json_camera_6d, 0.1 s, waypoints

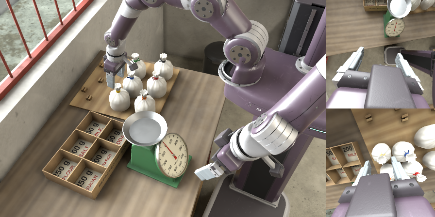R -191 -118 1295, -12 61 78, 44 -68 59, 61. L 123 124 776, -35 36 86, 63 -58 51, 94. Base. Camera 1862, -1 -66 -75
{"right": {"position": [-0.191, -0.118, 1.295], "rotation": [-0.890, -0.415, 0.190, 0.442, -0.676, 0.590], "gripper": 0.061}, "left": {"position": [0.123, 0.124, 0.776], "rotation": [-0.688, -0.726, 0.022, 0.634, -0.585, 0.506], "gripper": 0.094}, "base": [0.000, 0.000, 0.000]}

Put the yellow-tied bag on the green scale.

{"right": {"position": [-0.192, -0.119, 1.295], "rotation": [-0.890, -0.415, 0.191, 0.442, -0.676, 0.590], "gripper": 0.061}, "left": {"position": [0.123, 0.124, 0.776], "rotation": [-0.691, -0.722, 0.016, 0.628, -0.590, 0.508], "gripper": 0.094}, "base": [0.000, 0.000, -0.001]}
